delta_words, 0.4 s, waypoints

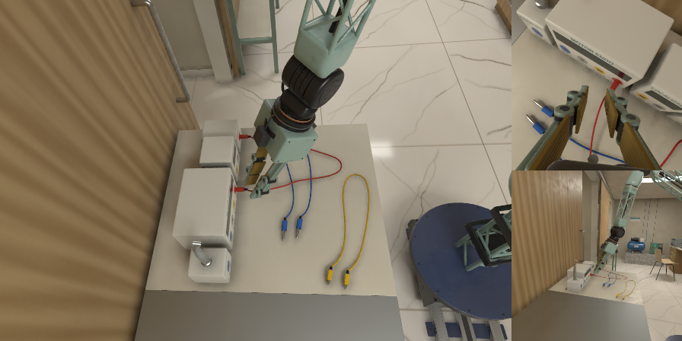R -83 723 396, -42 90 -15, -37 -1 93, 32. Base. Camera 818, -10 85 52, 99 11 0

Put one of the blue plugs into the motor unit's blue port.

R right 41 up 3 near 36 tipnear 1 ccw 27 tipright 1 B500500500
